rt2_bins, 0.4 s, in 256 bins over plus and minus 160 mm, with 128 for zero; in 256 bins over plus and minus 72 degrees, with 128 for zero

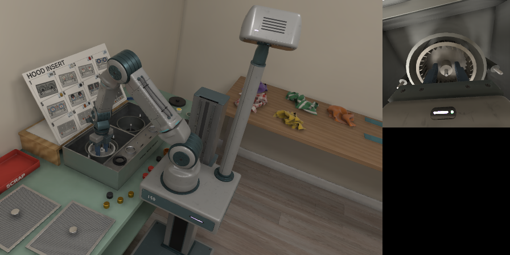R 7 -440 882, 0 0 -100, -100 9 0, 41. Base. Camera 891 272 1834, -79 -26 -56, -40 90 16

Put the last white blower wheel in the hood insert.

0 128 129 168 128 128 128 159 128 128 128
